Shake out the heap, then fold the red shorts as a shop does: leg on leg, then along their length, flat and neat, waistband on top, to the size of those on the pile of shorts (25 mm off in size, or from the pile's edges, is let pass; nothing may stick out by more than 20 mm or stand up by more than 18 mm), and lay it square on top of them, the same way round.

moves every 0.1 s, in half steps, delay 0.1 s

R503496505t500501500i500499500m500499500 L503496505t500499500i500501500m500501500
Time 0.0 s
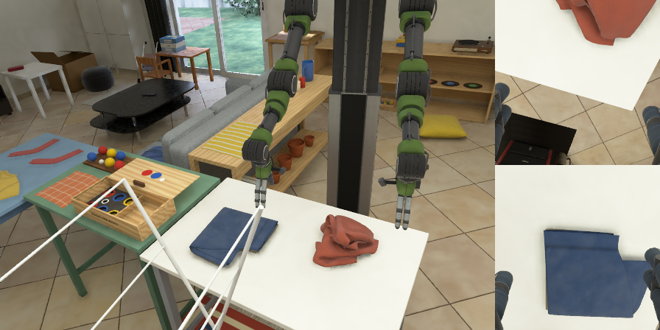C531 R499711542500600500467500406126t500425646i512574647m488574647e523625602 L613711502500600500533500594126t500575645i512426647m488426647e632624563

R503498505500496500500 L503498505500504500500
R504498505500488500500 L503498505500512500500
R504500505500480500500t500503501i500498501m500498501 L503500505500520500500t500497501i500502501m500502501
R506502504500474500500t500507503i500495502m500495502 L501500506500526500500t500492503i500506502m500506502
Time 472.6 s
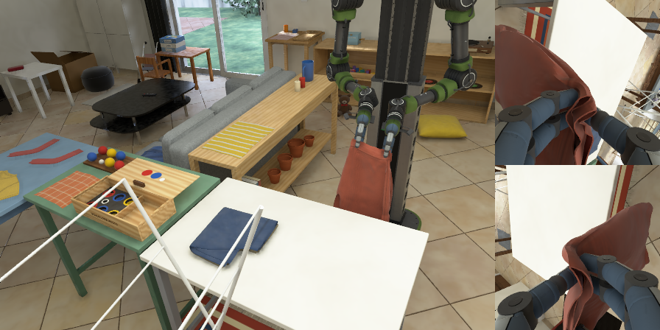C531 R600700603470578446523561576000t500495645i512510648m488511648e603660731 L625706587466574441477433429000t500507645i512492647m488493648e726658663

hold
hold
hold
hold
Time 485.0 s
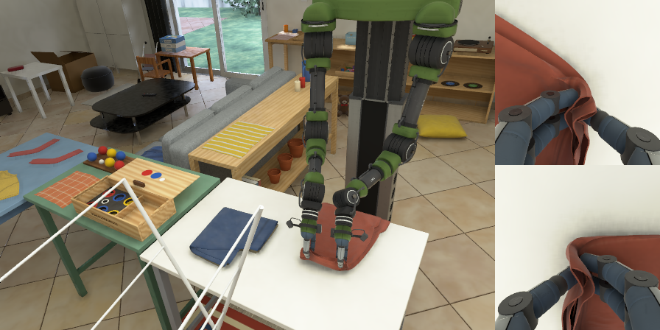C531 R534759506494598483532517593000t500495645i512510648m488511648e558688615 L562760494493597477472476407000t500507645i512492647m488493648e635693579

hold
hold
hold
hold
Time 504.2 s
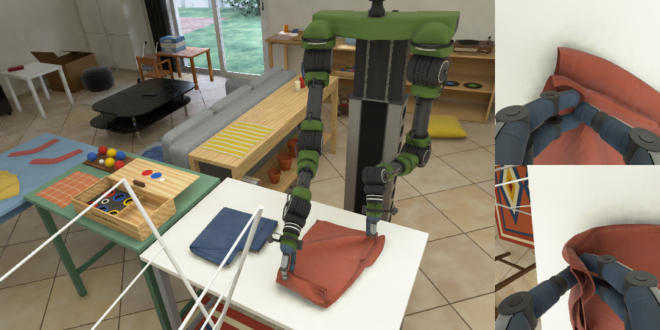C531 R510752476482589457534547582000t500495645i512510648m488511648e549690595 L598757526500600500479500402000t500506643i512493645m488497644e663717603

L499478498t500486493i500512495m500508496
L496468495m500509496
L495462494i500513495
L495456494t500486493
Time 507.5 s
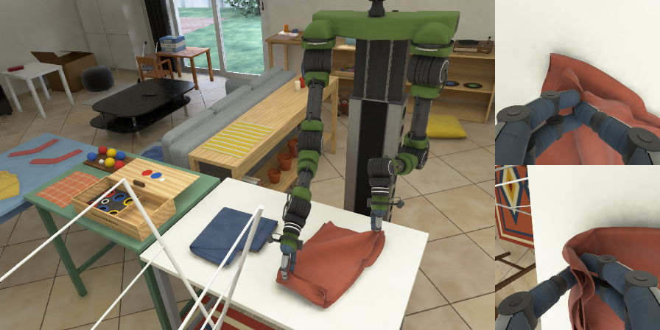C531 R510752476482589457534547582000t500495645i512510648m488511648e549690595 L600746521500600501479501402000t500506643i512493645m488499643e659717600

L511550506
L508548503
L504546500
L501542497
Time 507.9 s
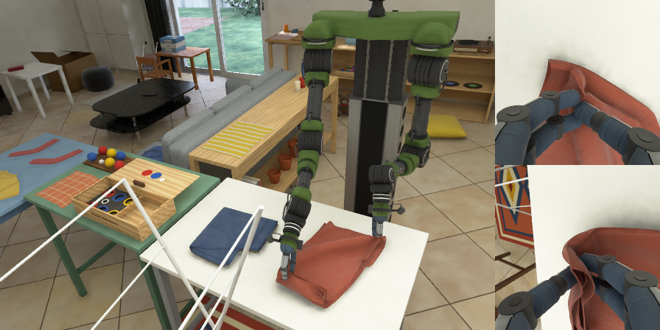C531 R510752476482589457534547582000t500495645i512510648m488511648e549690595 L602754522500600501479501402000t500506643i512493645m488499643e662717602

L497538495
L496528495
hold
hold
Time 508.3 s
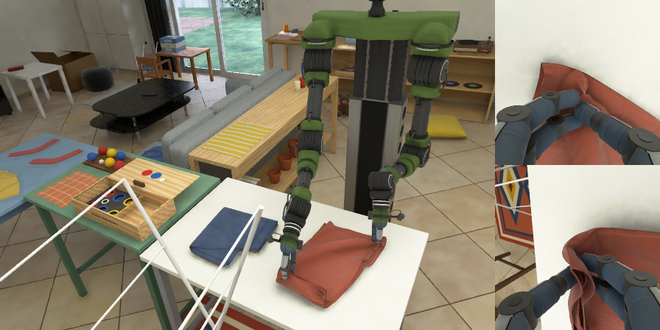C531 R510752476482589457534547582000t500495645i512510648m488511648e549690595 L602761521500600501479501402000t500505643i512493645m488499643e662717603

hold
hold
L501500502
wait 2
L501502502
hold
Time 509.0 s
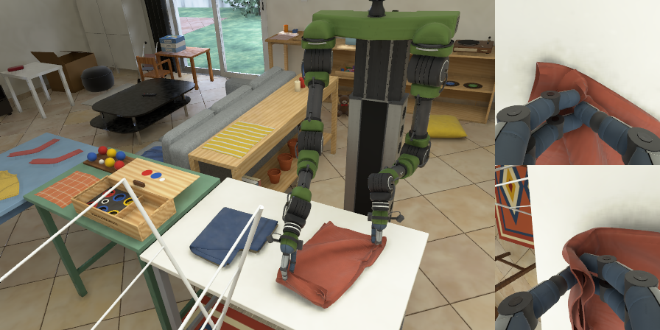C531 R510752476482589457534547582000t500495645i512510648m488511648e549690595 L602762521500600500479500402000t500505643i512493645m488499643e662717602

hold
Lt500486492
L502498508t500491495i500509496m500503498
L501496513t500501500i500500499m500494501
L503496516t500511503i500490501m500485503
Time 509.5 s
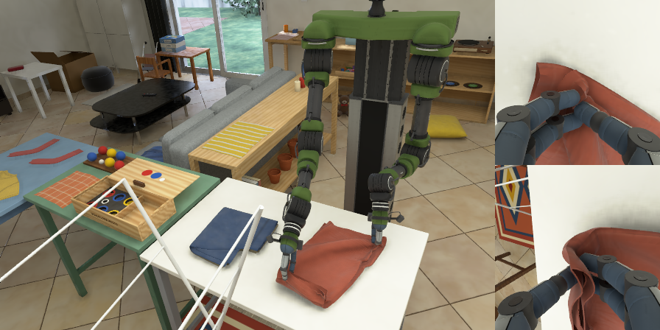C531 R510752476482589457534547582000t500495645i512510648m488511648e549690595 L602762521500600500479500402000t500506643i512493645m488498644e662717603

L502498514t500510503i500492501m500488503
L503498512t500514503i500488502m500484503
L502498510t500506501i500495501m500493501
L502498510t500508500i500493500m500492500
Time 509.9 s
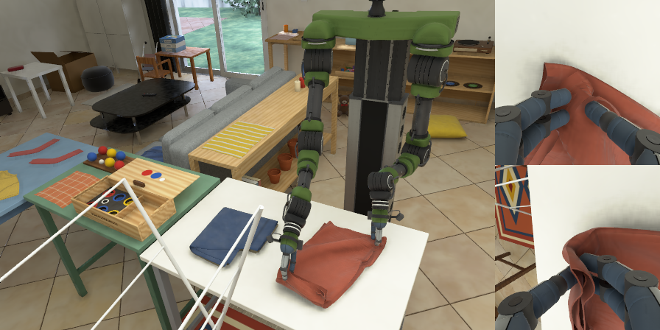C531 R511752476482589457534547582000t500495645i512510648m488511648e549690595 L602762523500600500479500402020t500519646i512483647m488482647e663717604

L502498510t500503500i500496500m500497500
L502500510t500506500i500494500m500494500
L502500510t500504500m500496500
L501500511t500506500i500494500m500494500
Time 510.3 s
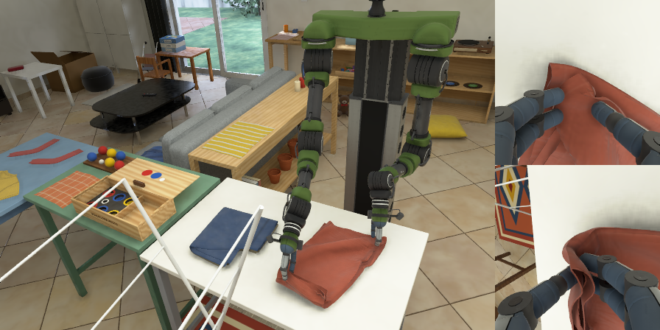C531 R510752476482589457534547582000t500495645i512510648m488511648e549690595 L603762524500600500479500402030t500524646i512477647m488477646e664717605

L501498511t500503500i500496500m500495500
L502498510t500505500i500495500m500492500
L502498508
Lm500497500
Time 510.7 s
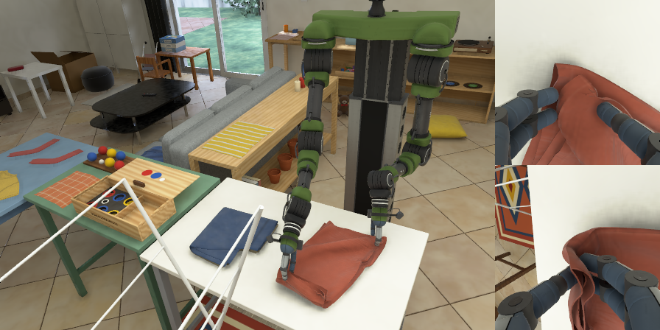C531 R510752476482589457534547582000t500495645i512510648m488511648e549690595 L603762525500600500479500402042t500530646i512472647m488470646e665716606

hold
Lm500501500
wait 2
L497482499500496500500t500504500i500496500m500497500
L495464498500492500500
L489450494500488500500t500507500i500493500m500493500
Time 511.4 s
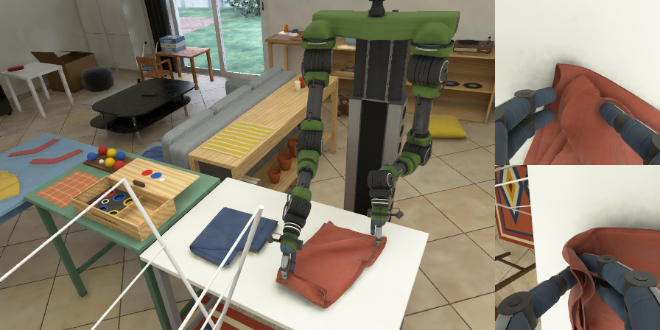C531 R510752476482589457534547582000t500495645i512510648m488511648e549690595 L603761526500600501480500402046t500532646i512469647m488469646e665717605

L486448493500484500500t500503500i500496500m500496500
L481460491500480500500t500507500i500492500m500492500
L475472489500478500500t500504500i500496500m500496500
L467484491500476500500t500508500i500492500m500493500
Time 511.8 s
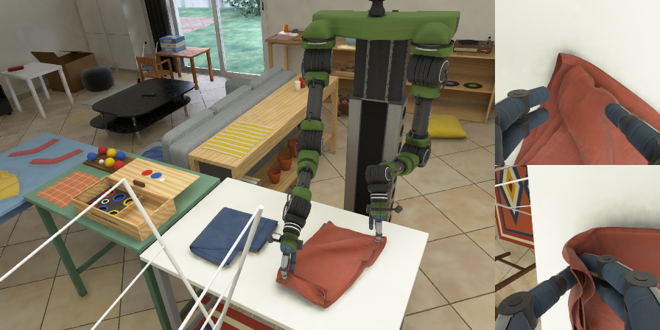C531 R510752476482589457534547582000t500495645i512510648m488511648e549690595 L600754524500600500488500401060t500539646i512462647m488462646e661717601

L463490491499476498500m500495500
L456494492499474498500i500496500
L453496493499474498500
L451496494500474500500
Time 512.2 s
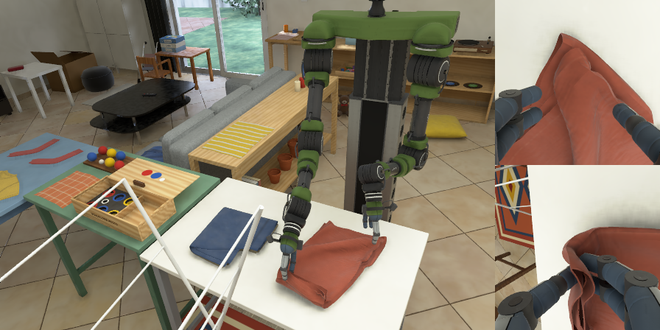C531 R510752476482589457534547582000t500495645i512510648m488511648e549690595 L595752523500600500502500400071t500545646i512457647m488457646e655717596

L451496494498474501500
L454496497498476501500
L460500499500480500500
L466514498500486500500
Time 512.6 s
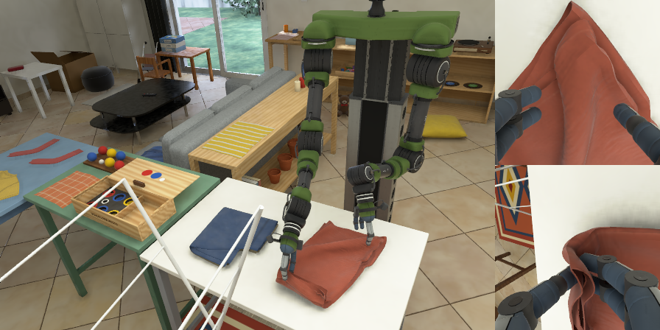C531 R510752476482589457534547582000t500495645i512510648m488511648e549690595 L587752522500600500515500401071t500545646i512457647m488457646e649716592

L473530499
L478544499
L482548500
L489536501
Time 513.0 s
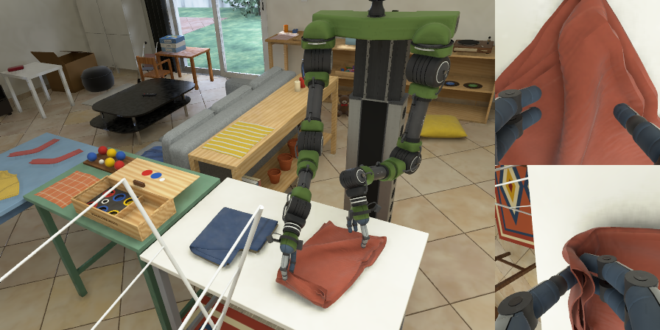C531 R510752476482589457534547582000t500495645i512510648m488511648e549690595 L583757521500600500520500402071t500545646i512457647m488457646e647715590

hold
L499508503
hold
hold
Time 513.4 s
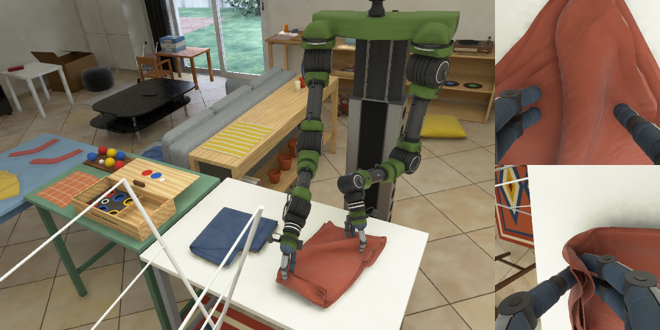C531 R510752476482589457534547582000t500495645i512510648m488511648e549690595 L582760521500600500520500402071t500545646i512457647m488457646e647715590

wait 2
L501500502
L501502502
hold
L501504502
L501504502
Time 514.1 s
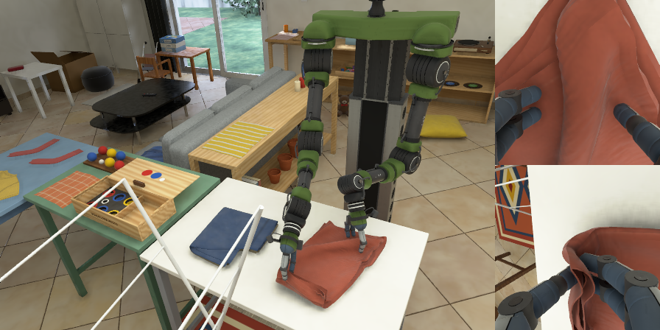C531 R510752476482589457534547582000t500495645i512510648m488511648e549690595 L582761521500600500520500402071t500545646i512457647m488457646e647715590

L501504502
L500504500
L501504502
L501504502
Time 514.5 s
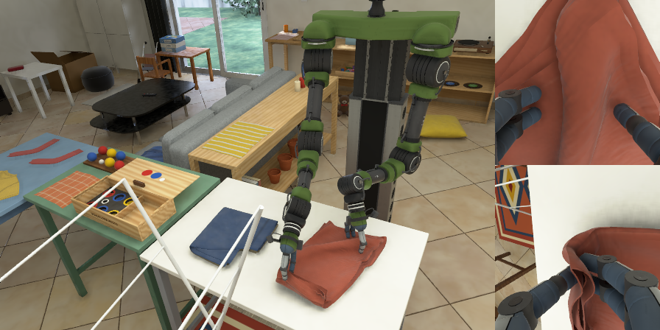C531 R510752476482589457534547582000t500495645i512510648m488511648e549690595 L582762521500600500520500402071t500545646i512457647m488457646e647715590

L499504503t500503500i500497500m500497500
L500504504
L499504507t500504500i500496500m500496500
L499504507t500503500i500496500m500496500
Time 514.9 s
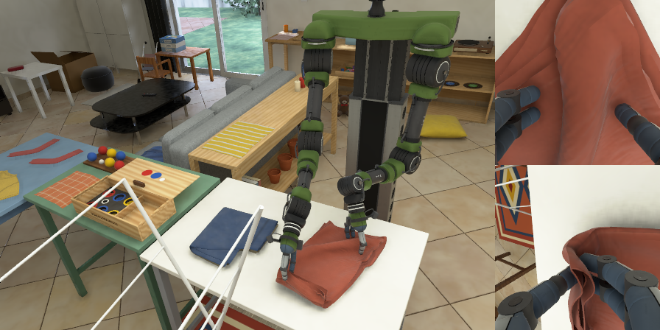C531 R510752476482589457534547582000t500495645i512510648m488511648e549690595 L582763521500600500520500402076t500547646i512454647m488454646e647715591

L498504510t500504500i500496500m500496500
L498502510t500504500i500496500m500496500
L498502510t500504500i500496500m500496500
L500504509t500504500i500495500m500495500
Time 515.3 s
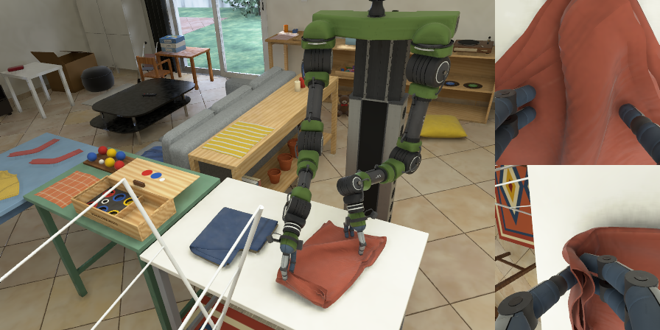C531 R510752476482589457534547582000t500495645i512510648m488511648e549690595 L581763522500600500520500402085t500552646i512450647m488450647e647715591

L500504509t500504500i500495500m500495500
L500504509t500504500i500495500m500495500
L500504509t500504500i500494500m500495500
L501502511t500506500i500493500m500494500
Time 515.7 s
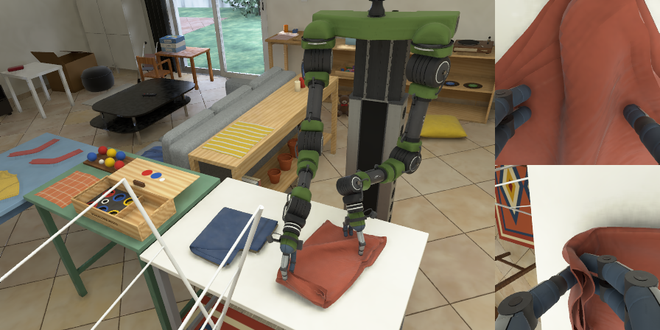C531 R510752476482589457534547582000t500495645i512510648m488511648e549690595 L581764524500600500520500402094t500556646i512445647m488445647e647715591

L499502512t500506499i500492499m500493500
L499502512t500507499i500491498m500492499
L498502510t500508499i500490498m500491499
L498502510t500507499i500492499m500492499
